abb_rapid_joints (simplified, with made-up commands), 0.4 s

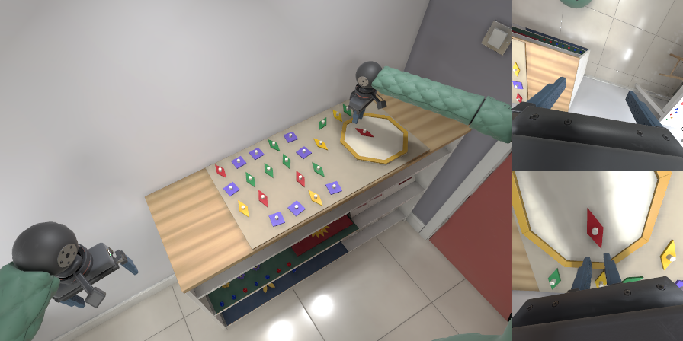R joints 51 59 -55 82 71 -88 6, 813 -576 70, 0 0 -100, -21 98 0, 23. L joints 82 72 -75 122 92 -98 49, 625 395 324, 0 0 -100, 0 100 0, 110. Torso joints 797. Base. Camera 264 185 990, 51 -26 -82, -55 -83 -8
T_ROB_R: MoveAbsJ [51.2,59.2,-54.9,82.3,71.1,-87.6,5.6], v10, fine, tool0;
T_ROB_R: g_MoveTo 22.8;
T_ROB_L: MoveAbsJ [81.9,72.4,-74.7,122.0,91.7,-97.5,49.4], v10, fine, tool0;
T_ROB_L: g_MoveTo 110.0;
Set_torso [797.2];
Set_base [0.0,0.0,0.0];

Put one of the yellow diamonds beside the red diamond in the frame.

T_ROB_R: MoveAbsJ [56.9,49.4,-56.6,66.6,68.2,-87.6,1.6], v300, fine, tool0;
T_ROB_L: MoveAbsJ [81.9,72.6,-74.7,122.4,91.7,-97.4,49.5], v10, fine, tool0;
Set_torso [798.4];
Set_base [-0.1,-0.1,-0.1];
